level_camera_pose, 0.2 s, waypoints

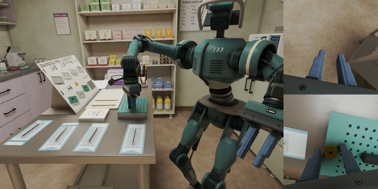R -56 312 731, 0 100 0, -37 0 93, 37. L 230 258 309, -56 77 -32, -48 1 88, 24. Base. Camera 367, -1 32 95, 100 3 0
R486578433500600500463500593037 L557564327444577468452501588024 B500500500

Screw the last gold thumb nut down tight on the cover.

R486573433500600500462500593060 L557565327445577468452502588024
